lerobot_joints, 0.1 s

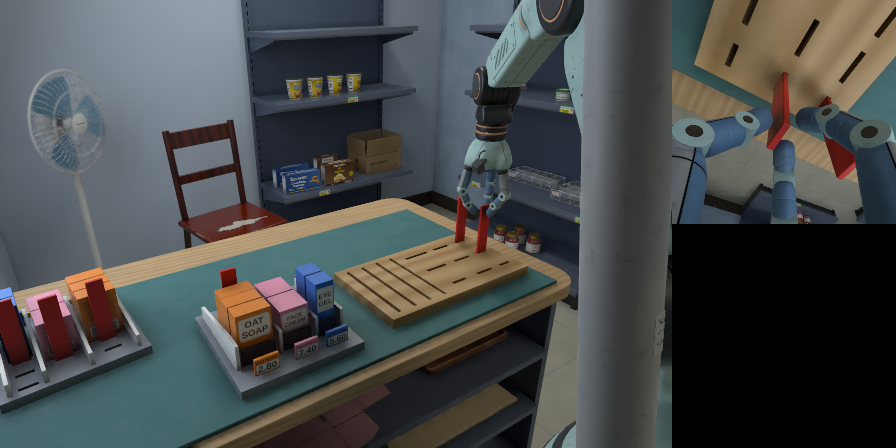R joints 32 21 94 5 57 -31, 422 -265 991, 0 -1 -100, 100 -6 0, 22, tips 0 -19 146, 16 10 147, -17 10 147. Torso joints 247. Base. Camera -195 536 1378, 76 -52 -40, -57 -82 -3
{"j1.pos": 31.9, "j2.pos": 20.9, "j3.pos": 94.3, "j4.pos": 5.5, "j5.pos": 56.7, "j6.pos": -31.1, "grip.pos": 15, "thumb_x.pos": 0.0, "thumb_y.pos": -18.8, "thumb_z.pos": 146.3, "index_x.pos": 16.3, "index_y.pos": 9.6, "index_z.pos": 146.6, "middle_x.pos": -16.6, "middle_y.pos": 9.7, "middle_z.pos": 146.8, "t1.pos": 246.5, "forward.pos": 0.0, "left.pos": 0.0, "turn_left.pos": 0.0}

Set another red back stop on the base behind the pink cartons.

{"j1.pos": 31.9, "j2.pos": 20.9, "j3.pos": 94.3, "j4.pos": 5.5, "j5.pos": 56.7, "j6.pos": -31.1, "grip.pos": 9, "thumb_x.pos": 0.0, "thumb_y.pos": -14.8, "thumb_z.pos": 146.3, "index_x.pos": 12.3, "index_y.pos": 6.6, "index_z.pos": 146.5, "middle_x.pos": -11.5, "middle_y.pos": 6.6, "middle_z.pos": 146.9, "t1.pos": 246.5, "forward.pos": -0.1, "left.pos": 0.0, "turn_left.pos": 0.0}
